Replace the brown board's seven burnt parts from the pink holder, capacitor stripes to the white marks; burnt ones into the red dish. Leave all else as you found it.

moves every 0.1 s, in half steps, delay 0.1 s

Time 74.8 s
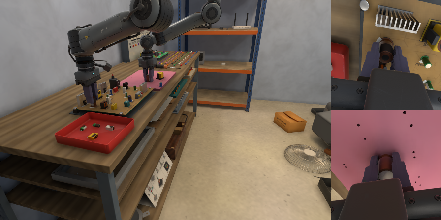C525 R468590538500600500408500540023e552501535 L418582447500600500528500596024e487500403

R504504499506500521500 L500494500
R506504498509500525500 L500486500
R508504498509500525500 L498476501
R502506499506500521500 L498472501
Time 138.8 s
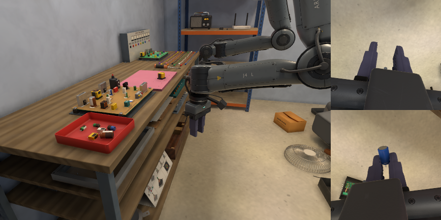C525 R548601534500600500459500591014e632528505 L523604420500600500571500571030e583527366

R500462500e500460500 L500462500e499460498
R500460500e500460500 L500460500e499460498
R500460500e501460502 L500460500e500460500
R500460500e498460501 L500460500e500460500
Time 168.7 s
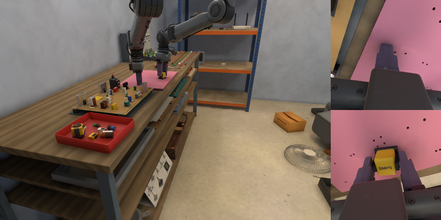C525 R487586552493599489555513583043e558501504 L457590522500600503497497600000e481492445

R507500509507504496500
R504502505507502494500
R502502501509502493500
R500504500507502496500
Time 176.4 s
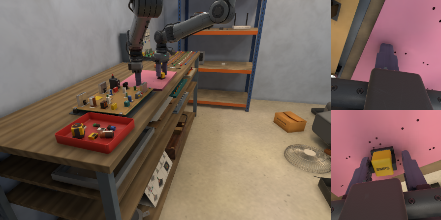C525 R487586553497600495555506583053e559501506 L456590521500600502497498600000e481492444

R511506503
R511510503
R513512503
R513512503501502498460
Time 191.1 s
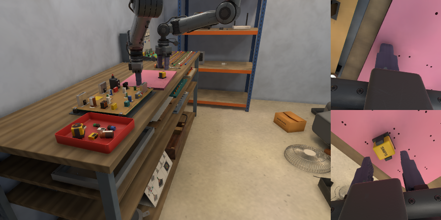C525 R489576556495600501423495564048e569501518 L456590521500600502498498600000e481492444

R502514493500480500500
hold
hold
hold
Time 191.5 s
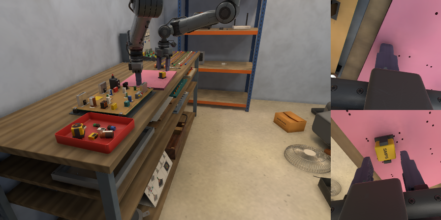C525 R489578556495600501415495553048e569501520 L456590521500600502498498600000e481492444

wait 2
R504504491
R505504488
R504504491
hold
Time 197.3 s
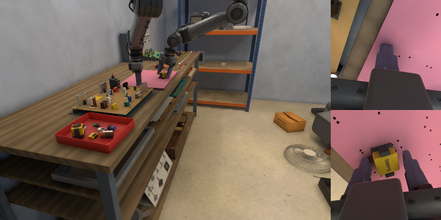C525 R489587555471596507420472554055e581501521 L456590520500600500498500600000e481492444

R506504492499500496500 L506460498499508498500
R506496492498500492500 L516458489499520496500
R507484494496500487500 L526454482498538492500
R504470501495500483500 L541452474498560486500
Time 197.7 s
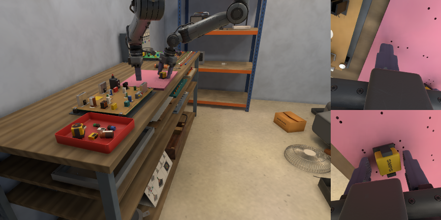C525 R490586554476597506419476554056e580501521 L459580519502600500509500600000e484495438

R501474502496500487500 L533462476498556486500e512508484
R500490500 L517484487500528492500e498500499
R502500499499500498500 Le487496506
R502494499498500494500 L510500493500516494540
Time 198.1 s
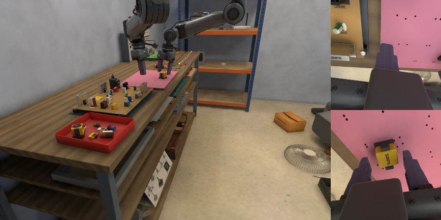C525 R490582554483599504418484554056e577501520 L464574516509600498538499592000e484496436

R502480499499500488500 L532500481501546483540
R504472499497500482500 L548500470504570478540
R506472498495500481500 L551500467507576481540e511500503
R502476499496500485500 L549500468511576487540
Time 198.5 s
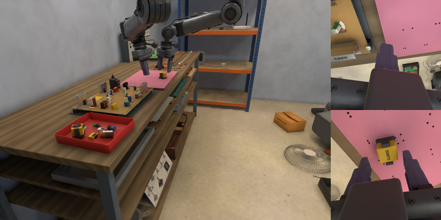C525 R491577554493600502416493555056e571501518 L472573511519598495570490571005e487497437

R502484499497500490500 L547502468514576490538
R502494499 L547504468517576495500
R500498500499500498500 L545502469519576501500
L541502468517576508500e507514452
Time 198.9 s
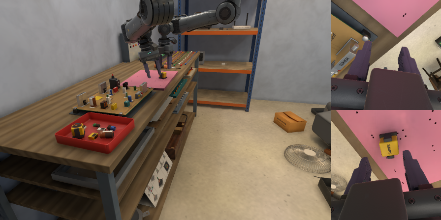C525 R492574554500600500416499555056e568501517 L482574504521598494597481518050e489499431

L538502471516576514500e495514443
R502502499 L542502472516576519500
L541502470512576520500
L534500474508568514500
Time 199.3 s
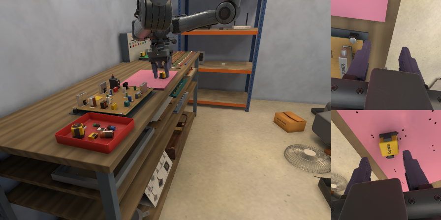C525 R492574553500600500416500555056e568501517 L491574498506600498591494458050e484501419

L526500482504546507500
L514502492501526504500
L505502496
L500500500500502500500
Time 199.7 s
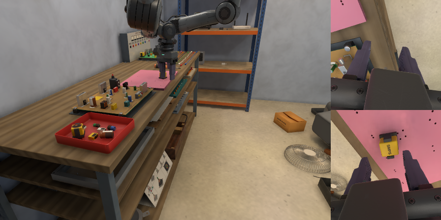C525 R491574553500600500416500555056e568501517 L496574494499600500573500432050e480500418

L500500500
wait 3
R499500502
R499498504
R499498504
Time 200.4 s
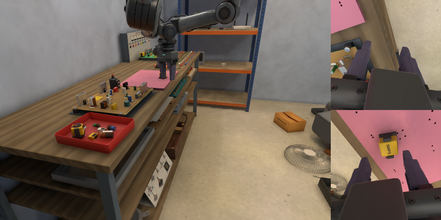C525 R491574554500600500416500555056e568501517 L496574494500600500573500432050e480500418

hold
hold
hold
B502496502
B507488505
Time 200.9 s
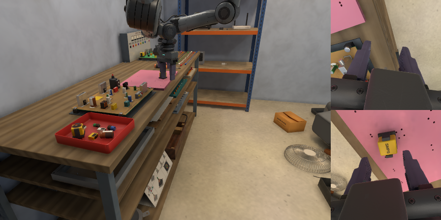C525 R491574554500600500416500554056e568501518 L496574494500600500573500432050e480500418

B514478510
B521469514
B527461518
B531455521
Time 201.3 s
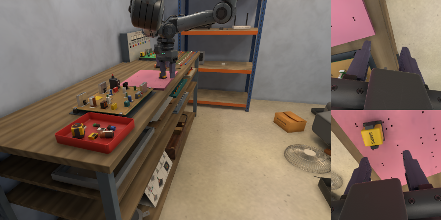C525 R488574568500600500414500551056e566501534 L496574508500600500576500435050e483500431

B534450523
B535448523
B535449523
B534452522
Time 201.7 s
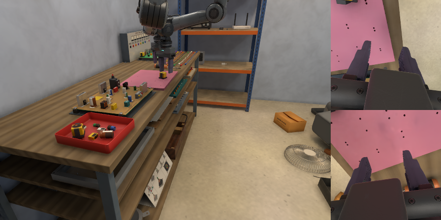C525 R481574591500600501410500545056e562501563 L493574532500600500580500441050e486500454

B531456521
B526461518
B520469514
B514478510
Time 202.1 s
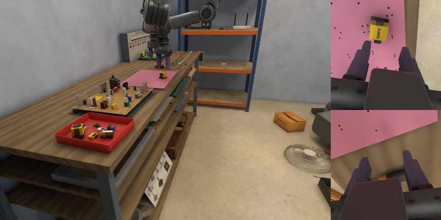C525 R475574609500600500408500539056e556501585 L490574551500600500584500445050e487500472

B508488506
hold
hold
hold
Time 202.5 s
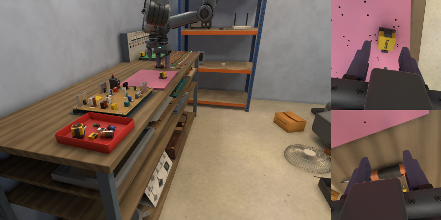C525 R473574611500600500408500538056e555501589 L489574553500600500584500446050e487500475

hold
hold
hold
hold
R489500484500500500460
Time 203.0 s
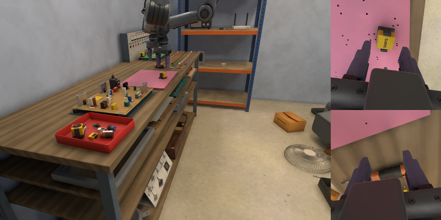C525 R474574611500600500408500538056e556501589 L489574553500600500584500446050e487500475

R475500463500498500460
R455500434500498500460
R438502411500496500460
R428514400500496500462
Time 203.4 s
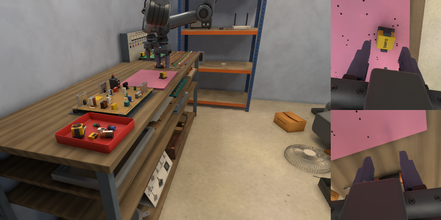C525 R466574600500600500407500537031e549500587 L489574553500600500584500446050e487500475

R428530400500496500500
R434550404498496501500
R443562414
R465548448500498500500
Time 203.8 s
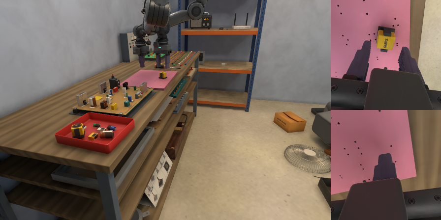C525 R451583578500600500406500534000e532495584 L489574553500600500584500446050e487500475

R484526480
R496516495 L502504501504500505500
R502516499 L502510499505500511500
R501514498 L499520496
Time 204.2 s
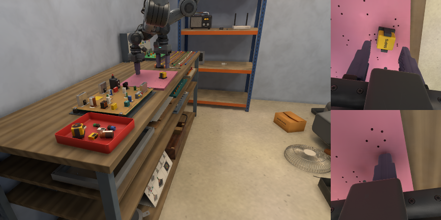C525 R448589574501600500406501534000e526493583 L490575553497600501584504446050e484499473

R502510499 L499530498
R508514500 L498536501
R513522501 L498538499
R519528501 L498536501
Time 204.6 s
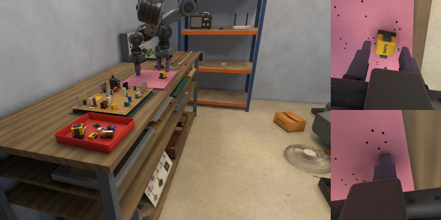C525 R448590573500600500406500534000e527493583 L489581553494600502584506446050e480498474

R525536501 L500532500
R528538503 L502522499
R530542502 L505514496500500500460
L506506498500500500460
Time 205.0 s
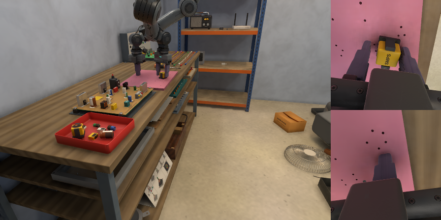C525 R448590573499600500406499534000e528493583 L488588553494600502584506446050e478497475

L506500498500500500460
L506498498500500500460
L501498502500500500490
L501498502500500500490
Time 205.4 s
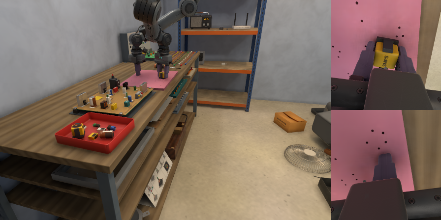C525 R448590573499600500406499534000e528493583 L489588553494600502584506446038e478497475

L501498502502500499490
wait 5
L504500501501500502500
L506500498501500504500
L510502497502500506500
L513502496502500508500
L517504495503500510500
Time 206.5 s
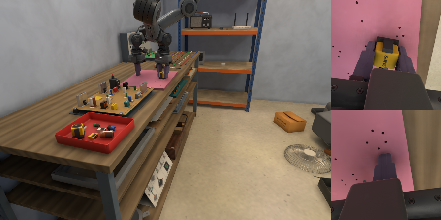C525 R448590573499600500406499534000e528493583 L489588553493600502584507446038e478497475

L521504492502500508500
L525504491502500508500
L528506490503500510500
L530506489
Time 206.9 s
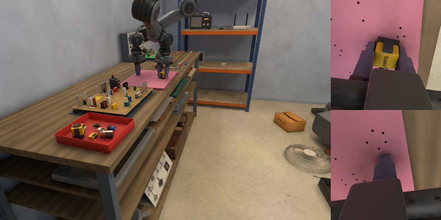C525 R448590573500600500406500534000e528493583 L488588553488599503584512446039e477497474

hold
hold
hold
hold
L532504489500500506500
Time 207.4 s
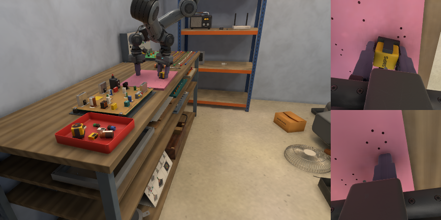C525 R448590573500600500406500534000e528494583 L488588553487599504583513447039e476497474

hold
L532504489501502504500
hold
hold
L532504489501502504500
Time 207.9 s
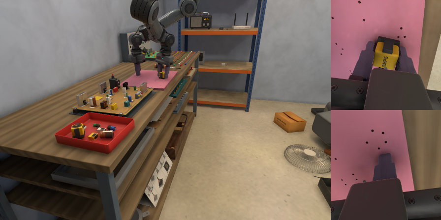C525 R448590573500600500406500534000e528494583 L488588553485599504583515447039e476497474

hold
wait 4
L534504488501502504500
hold
hold
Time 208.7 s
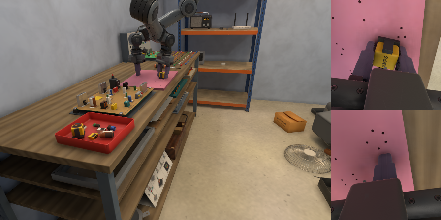C525 R448590573500600500406500534000e528494583 L488588553485599504583515447039e476496474

hold
hold
L534502488501502504500
hold
hold
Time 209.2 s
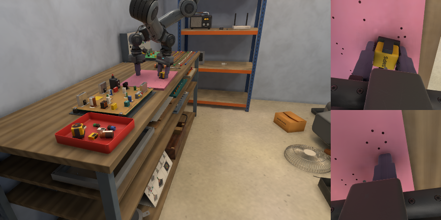C525 R448590573500600500406500534000e528494583 L488588553484599505583516447039e476496474

hold
L536502488
L537500485
L539498485
L539498483
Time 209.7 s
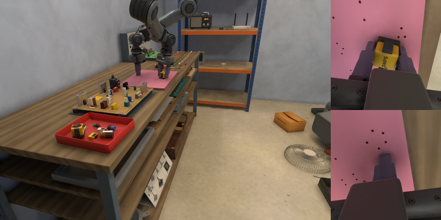C525 R450590573500600500406500533000e529494583 L490588552484599505583516447039e476496474

R505502496500500500510 L503502497499500498500
R499502498500500500505
hold
hold
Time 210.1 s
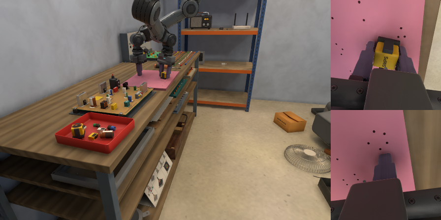C525 R451590572501600500406501533000e529494583 L491588552486599504583514447039e476497474

hold
hold
R504500499
R508496498
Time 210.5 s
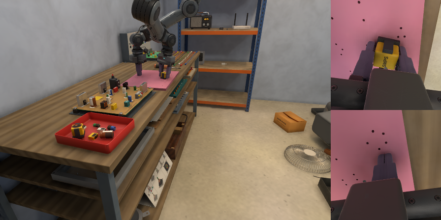C525 R451590572500600500406500534000e529494583 L490588552486599504583514447039e477497474

R516496489
R522500483501500502500
R519504486
R511504495
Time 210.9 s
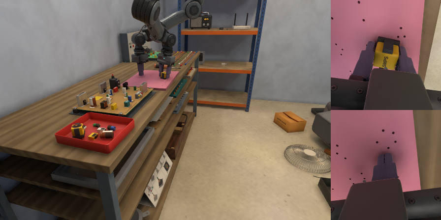C525 R455590570500600500406500534000e535496583 L490588552486599504583514447038e477497474

R508510498
R510518499
R513522501
R517530501
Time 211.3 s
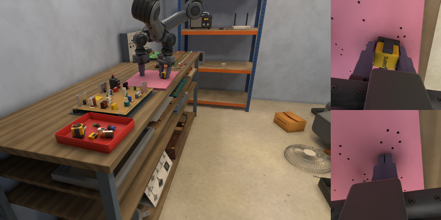C525 R455590570499600500406499534000e535497583 L490588552486599504583514447038e477497474

R521538500
R523546502
R525548501 L502502499
R526548503 L504500499504498505500
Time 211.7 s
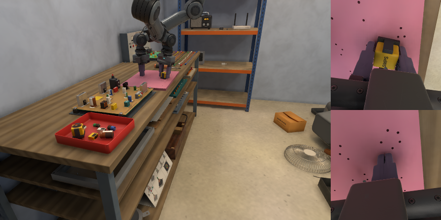C525 R455590570499600500406499534000e536497583 L490588552486599504583514447038e477497474

R524548504 L510500497
L514498498504498507500
R522548506 L518496497
L524496497505500509500
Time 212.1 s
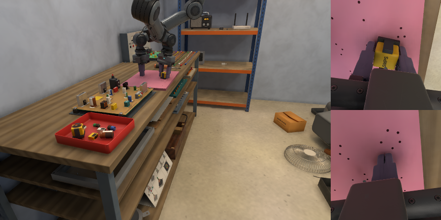C525 R455590570500600500406500534000e536497583 L490588552486599504584514447039e477497474

R521548509 L528494496
L531494498
R510502497500500500500 L510502497500500500500
hold
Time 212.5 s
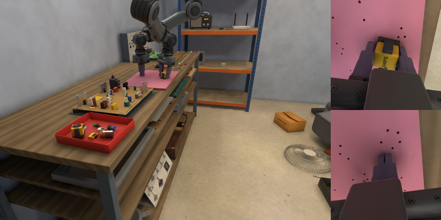C525 R456590570501600500406501534000e536497583 L491588552485599504583515446039e477497474

hold
hold
hold
R492502500 L494502500
R484502502 L488502501
